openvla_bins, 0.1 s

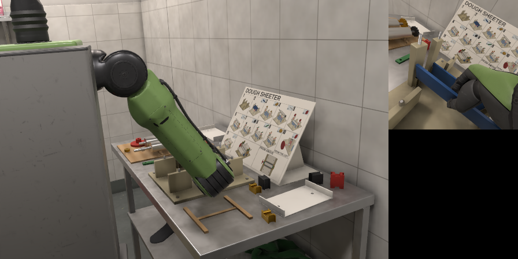R -18 112 1242, 0 92 39, 82 -22 53, 2, tips 15 38 125, 21 56 125, 4 54 125, -13 51 122. Base. Camera 533, -6 -96 -28

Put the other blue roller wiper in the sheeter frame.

130 128 129 128 128 128 1 128 128 128 128 128 128 128 128 128 128 128 128 128 128 128
